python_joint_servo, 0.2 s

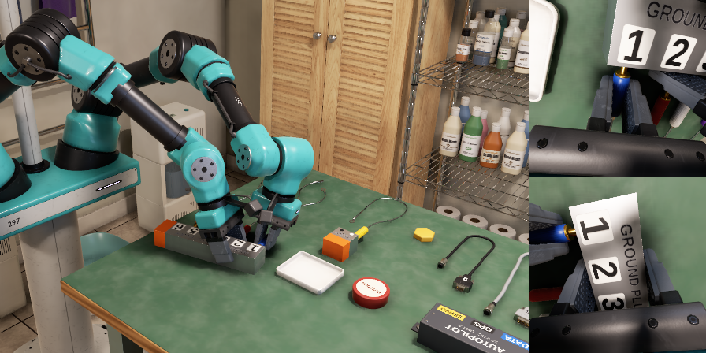R joints -22 56 88 -43 30 39, 750 13 28, 33 9 -94, 27 -96 0, 52. L joints -12 64 55 -6 69 -57, 780 87 30, -11 -21 -97, -95 -28 17, 14. Camera 1470 -717 694, -59 68 -44, 75 66 2
right.servo_j([-0.381, 0.975, 1.537, -0.746, 0.523, 0.683])
right.gripper.move(0.052)
left.servo_j([-0.216, 1.115, 0.965, -0.113, 1.204, -0.987])
left.gripper.move(0.014)

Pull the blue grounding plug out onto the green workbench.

right.servo_j([-0.369, 0.974, 1.534, -0.779, 0.535, 0.760])
right.gripper.move(0.042)
left.servo_j([-0.202, 1.101, 0.985, -0.129, 1.211, -0.994])
left.gripper.move(0.001)
